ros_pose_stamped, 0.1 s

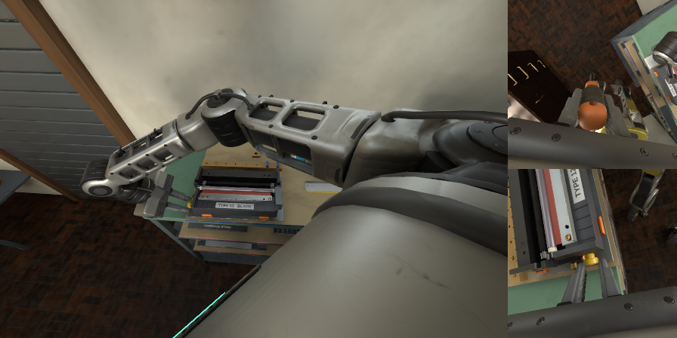R 412 -28 43, -17 -48 -86, -74 63 -21, 20. L 336 250 370, 0 0 -100, 0 -100 0, 33. Base. Head -38 51. Camera 100 -46 503, 50 -38 -78, -61 -79 0
right_pose: {position: {x: 0.4120, y: -0.0278, z: 0.0432}, orientation: {x: 0.380, y: -0.887, z: 0.195, w: 0.177}}
right_gripper: {position: 0.0204}
left_pose: {position: {x: 0.3364, y: 0.2498, z: 0.3702}, orientation: {x: -1.000, y: -0.002, z: 0.002, w: 0.001}}
left_gripper: {position: 0.0329}
base: {forward: 0.0000, left: 0.0000, turn_left: 0.000}
head: {pan: -0.656, tilt: 0.894}

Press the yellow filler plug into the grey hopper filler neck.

right_pose: {position: {x: 0.4116, y: -0.0287, z: 0.0432}, orientation: {x: 0.380, y: -0.887, z: 0.195, w: 0.178}}
right_gripper: {position: 0.0000}
left_pose: {position: {x: 0.3364, y: 0.2498, z: 0.3705}, orientation: {x: -1.000, y: -0.002, z: 0.002, w: 0.001}}
left_gripper: {position: 0.0003}
